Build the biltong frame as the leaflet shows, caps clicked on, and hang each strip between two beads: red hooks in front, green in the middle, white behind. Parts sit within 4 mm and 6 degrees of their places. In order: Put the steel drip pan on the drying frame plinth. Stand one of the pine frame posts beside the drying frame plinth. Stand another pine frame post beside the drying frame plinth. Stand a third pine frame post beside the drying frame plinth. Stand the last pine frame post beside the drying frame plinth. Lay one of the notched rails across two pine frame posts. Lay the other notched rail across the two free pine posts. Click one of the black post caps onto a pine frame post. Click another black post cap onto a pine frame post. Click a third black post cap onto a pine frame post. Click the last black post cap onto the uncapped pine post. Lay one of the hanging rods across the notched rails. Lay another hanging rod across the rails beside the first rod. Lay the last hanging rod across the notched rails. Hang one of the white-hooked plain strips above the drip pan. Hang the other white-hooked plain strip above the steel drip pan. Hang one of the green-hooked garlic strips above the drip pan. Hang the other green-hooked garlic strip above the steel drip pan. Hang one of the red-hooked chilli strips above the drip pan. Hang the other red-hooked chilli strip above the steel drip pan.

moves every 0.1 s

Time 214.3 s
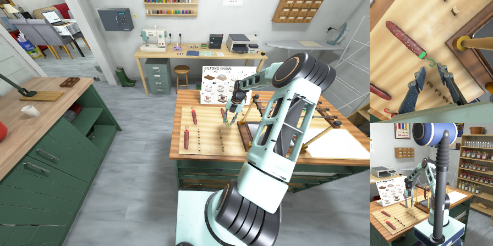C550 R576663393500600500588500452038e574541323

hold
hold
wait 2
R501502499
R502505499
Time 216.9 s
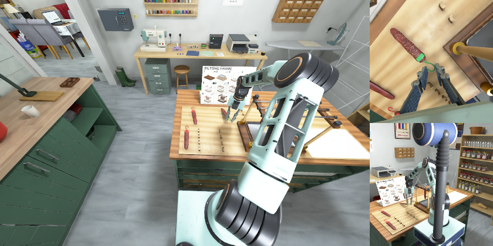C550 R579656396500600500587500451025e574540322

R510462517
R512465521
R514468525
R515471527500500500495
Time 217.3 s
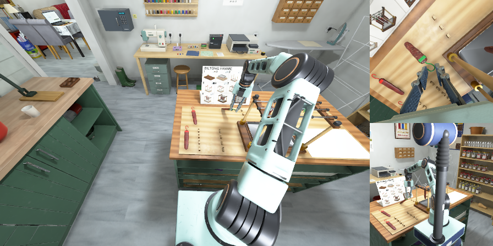C550 R584641406500600500587500451025e573541323

R515470526
R513469523501499499490
R511463516501494499490
R508456508500488499490
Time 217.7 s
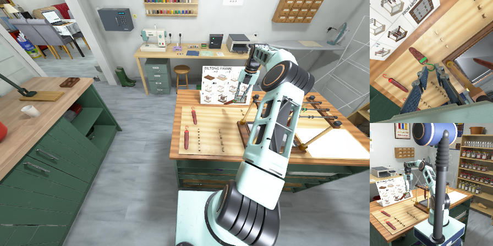C550 R589625414500600500590500457023e572548328

R507450499501482498500
R506447491501476497500
R507444484501472496500e502471479
R509444479501470495500e504467473
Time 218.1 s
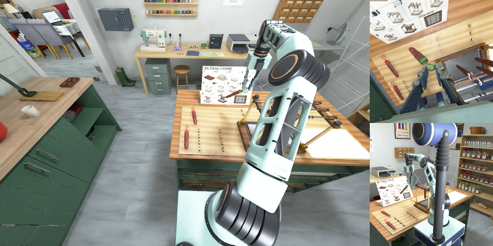C550 R592602410505600503600495494023e571540323

R510445476501469495500
R510446474501468494500
R511449474501469493500
R514450473501469492500
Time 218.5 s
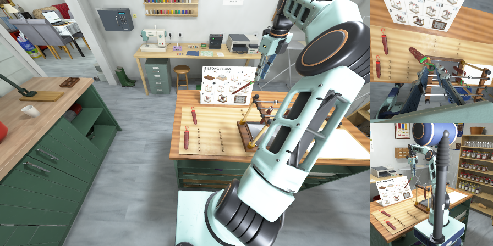C550 R597578398513599509590484540023e571524309

R517455473501470491500
R520459473501470489500
R522466473501471488500
R523474475501472487500
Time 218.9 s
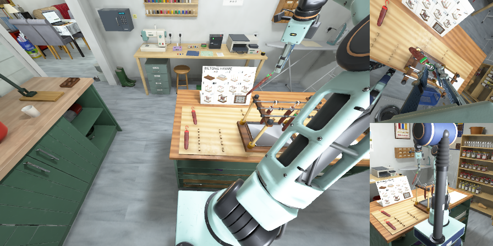C550 R607561387524595520559470575023e568513292

R524483478500472486500
R522490481500473485500e488485464
R517496486500476485500e486487468
R512499490500481487500
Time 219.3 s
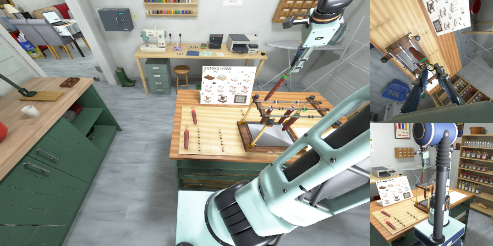C550 R615558379535588532519460590023e563505276

R507501495500487491500
R503501498500492494500
R501501499500496497500
hold
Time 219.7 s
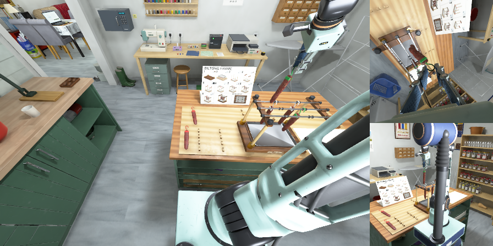C550 R617558378538585536506459591023e559503271

hold
hold
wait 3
R500500500499501499500
R500501500498502497500
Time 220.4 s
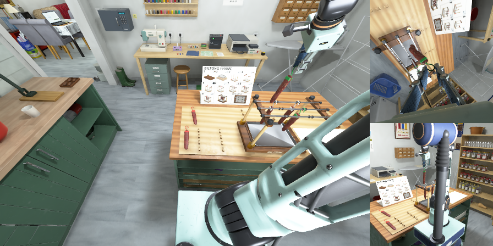C550 R617558378539585535506460591023e559503272

R500505500498503496500
R499510498498504495500
R499517497497504495500
R499523498498503496500
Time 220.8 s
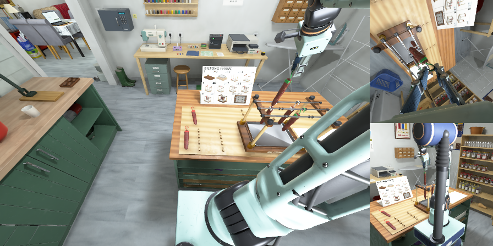C550 R617563377547583530509463592023e557503273

R500529498499502498500
R500533497499501499500
R500535497
R499535497
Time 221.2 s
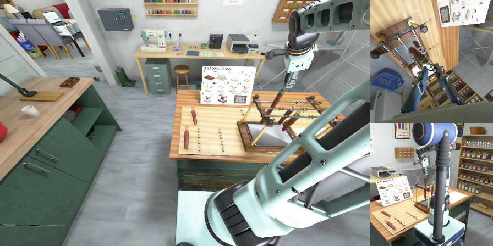C550 R617577377549583528510463593023e558503274

R500535497
R500534497
R499530498
R499525498
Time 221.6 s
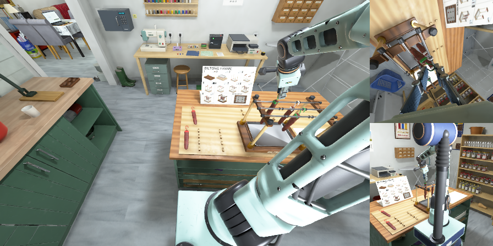C550 R617592375549583527510464593023e560504276

R500516498
R500510499
R499505500
hold
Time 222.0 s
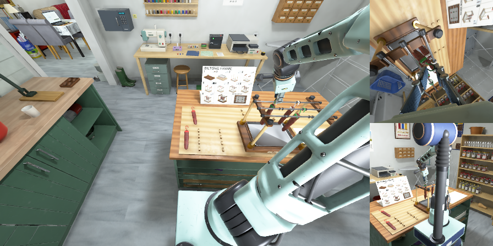C550 R616597375549583527510464593023e561505278

hold
hold
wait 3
R503501499
R506502499e506502498
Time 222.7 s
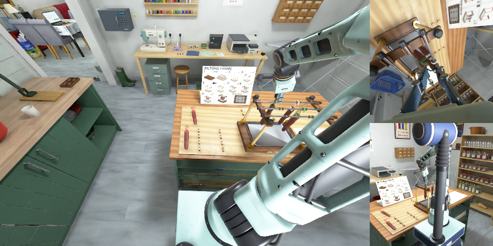C550 R617597375549583527510464593023e561505278

R509504499
R511505498
R511505497
R510504496
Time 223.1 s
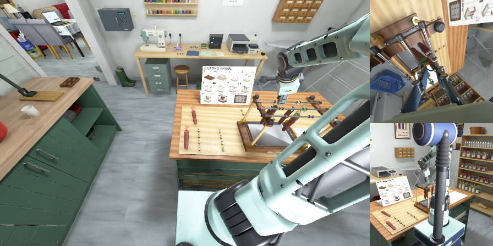C550 R621599374549583527510464593023e564506278

R508503494
R506503493
R503503492
R500504492
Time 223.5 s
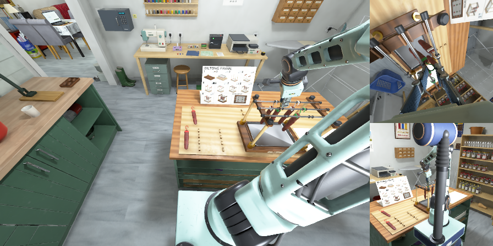C550 R624600371549583528510464593023e564506276

R499505492
R500506492501500500500
R500508494
R500509495502500500500
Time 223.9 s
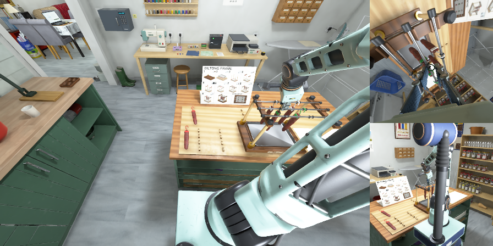C550 R624603368549582529509462592023e563505275

R500509497502500500500
R500508499502500500500
R499507500502500500500
R500506500
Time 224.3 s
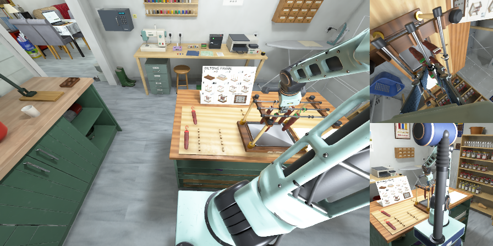C550 R624607367549581531509459591023e562505275

R499503499501500500500
hold
R500500500
hold
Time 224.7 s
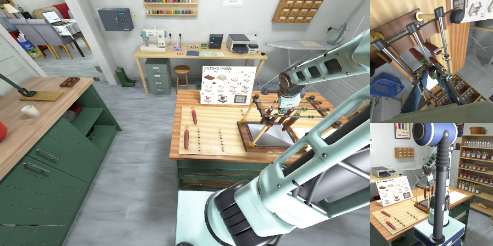C550 R624608367549581532509459591023e562505275

hold
hold
hold
R500500500500500500515
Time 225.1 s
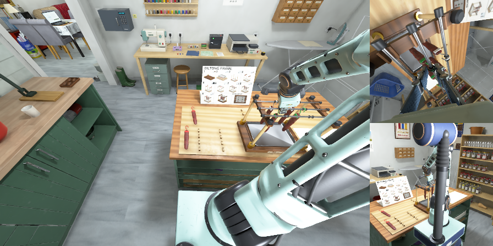C550 R624608367549581532509459591023e563505275

R500500500500500500508
hold
hold
R499498500
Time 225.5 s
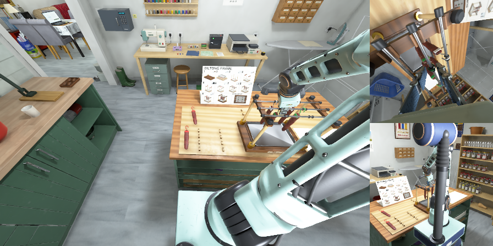C550 R624608367549581532509459591031e563505275

R498494499
R496489499500500501500
R491484500501501503500
R482481504502504507500
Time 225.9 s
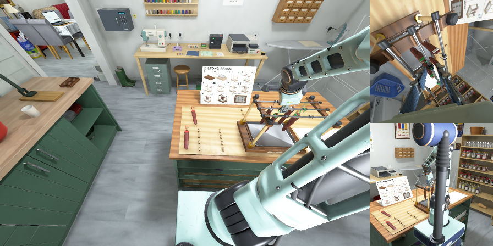C550 R622603367548582532511458590031e560504273

R471482511502506512500
R461486519503509517503
R452494526503513521500
R447502531502516522500e519509519
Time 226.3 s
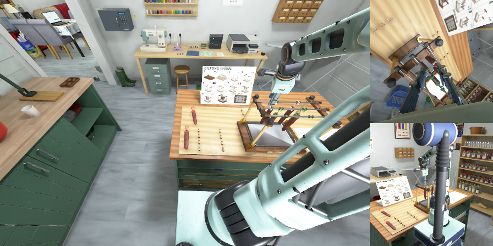C550 R605597374531590530533460585034e560504274

R447510532501519521500e521512525
R449516532501520519503
R450522533501520516500
R452526533501521513500
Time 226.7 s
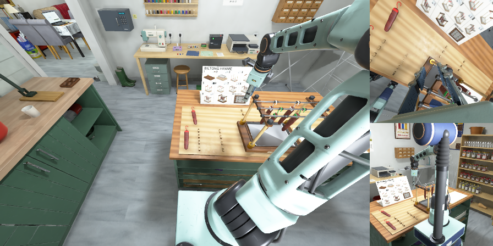C550 R582604388513596525567473570037e567510287

R454529532500521511500
R456532531500521510500
R458534531501521508500
R459535530501521507500
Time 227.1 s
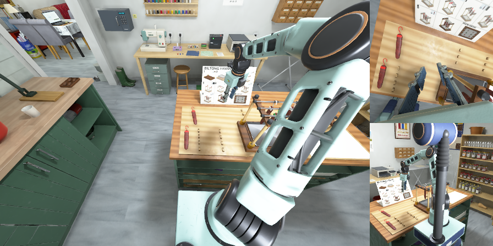C550 R563618402506598521589485544037e565519305

R458536530501521506500
R459538531501521505500
R461538530502521504500
R461538530502521504500e477531534
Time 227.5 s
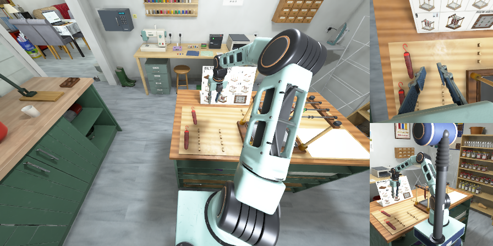C550 R544635415504598519599493513037e556530322

R461537530502521503500e474534533
R461538531503522502500
R460537531504522502500
R462534529504521502500
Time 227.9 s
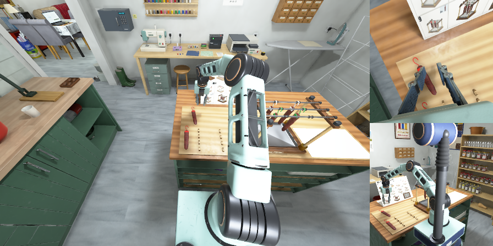C550 R529649427506598520599497484037e542547337

R467529526504519501500
R474522521503516500500
R482514514503510500500
R491507508502505500500
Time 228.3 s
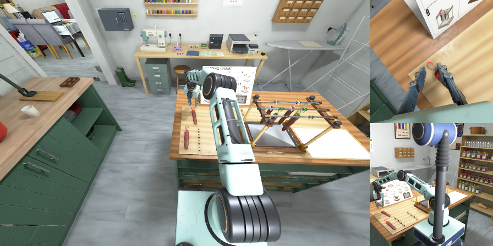C550 R514662437511597521590499457037e529563343

hold
hold
R501500501501500501500
hold
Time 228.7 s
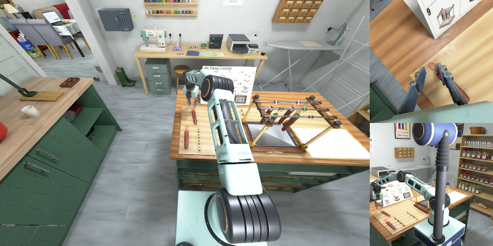C550 R514662438511597522590500456037e528564343

R500500500
hold
hold
hold
R501502501
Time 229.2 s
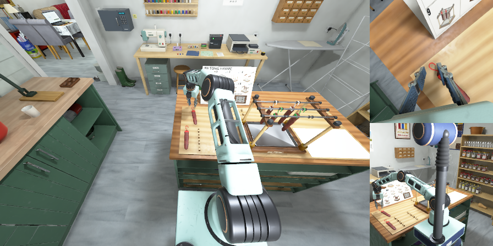C550 R514662438510597522590500456037e528564343

R502505502
R503511503500501500500
R504514504
R503514504
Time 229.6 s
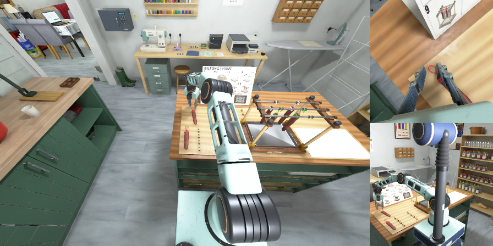C550 R515667439511597521589500455037e528568344

R502513503
R501509502
R500505501
hold
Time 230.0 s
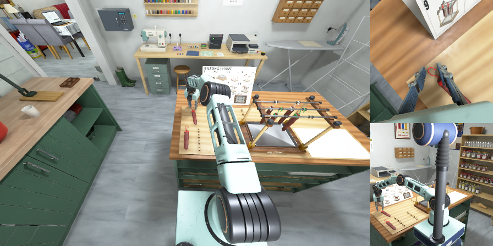C550 R515670440511597522589500455037e528572345

hold
R500500500500500500486
hold
hold
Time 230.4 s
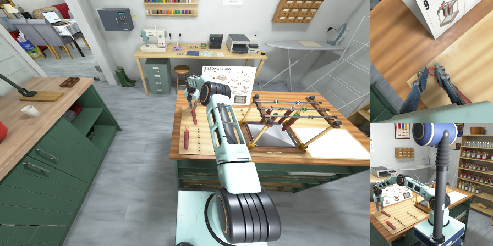C550 R515670440511597522589500455025e528572345

hold
hold
hold
R500495499
R500489499
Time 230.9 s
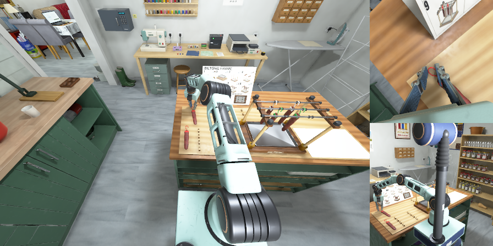C550 R515669440511597522589500455025e528571345

R499479497
R497471494498500500500
R495464491497500501500
R493461487495500502500
